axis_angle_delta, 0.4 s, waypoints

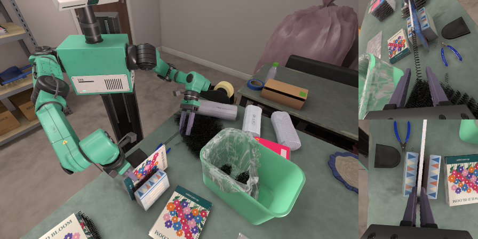R 491 135 125, -13 21 -97, 73 68 5, 6. L 305 345 139, 66 -27 -71, -70 -57 -43, 36. Camera 832 251 708, -73 10 -68, 12 99 1

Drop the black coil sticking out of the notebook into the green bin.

right position: 0.0 0.0 -0.4; rotation: -0.70 0.69 -0.18 0.3; gripper: 0.4
left position: -3.5 3.9 0.6; rotation: -0.30 -0.89 -0.33 20.3; gripper: 3.1
